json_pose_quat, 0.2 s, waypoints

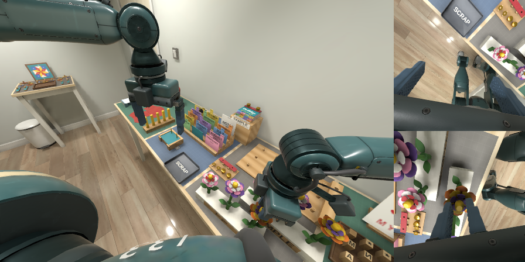R 300 -84 186, 0 0 -100, -100 1 0, 22. L 353 222 341, 0 0 -100, 0 -100 0, 110. Base. Camera 110 29 550, 74 27 -62, 34 -94 0
{"right": {"position": [0.300, -0.084, 0.186], "rotation": [0.002, 0.705, -0.710, 0.000], "gripper": 0.022}, "left": {"position": [0.353, 0.222, 0.341], "rotation": [0.000, 1.000, 0.001, 0.000], "gripper": 0.110}, "base": [0.000, 0.000, 0.000]}

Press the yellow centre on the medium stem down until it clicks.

{"right": {"position": [0.300, -0.084, 0.194]}, "left": {"position": [0.353, 0.222, 0.340]}}
